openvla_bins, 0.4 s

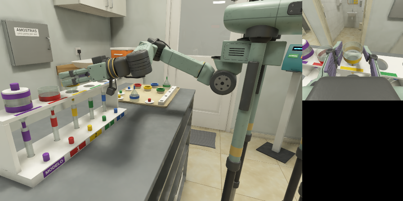R -271 -80 604, -96 14 26, 20 -31 93, 56. Base. Camera 343, 2 -95 -32

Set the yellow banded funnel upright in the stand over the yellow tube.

128 133 131 128 128 128 107 128 128 128
